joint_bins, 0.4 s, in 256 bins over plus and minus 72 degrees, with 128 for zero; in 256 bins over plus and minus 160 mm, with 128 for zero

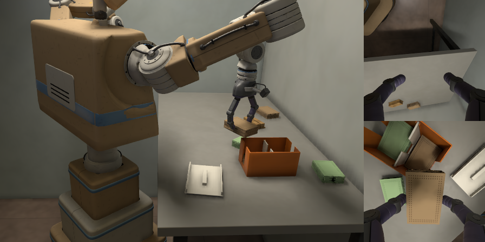R joints 132 44 -122 121 -73 22 -11, 342 -305 139, 0 1 -100, -99 11 0, 57, tips 0 -37 146, 0 36 147. L joints 136 65 -115 138 -70 3 34, 373 310 176, 42 -17 -89, 60 79 13, 66, tips 0 42 146, 0 -41 147. Torso joints 440. Base. Camera -455 -868 533, 63 67 -38, 74 -68 3

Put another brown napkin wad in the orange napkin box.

131 143 120 121 122 124 153 84 128 128 128 128 128 128 128 128 128 128 128 128 128 133 128 128 128 128 128 128 128 128 128 128
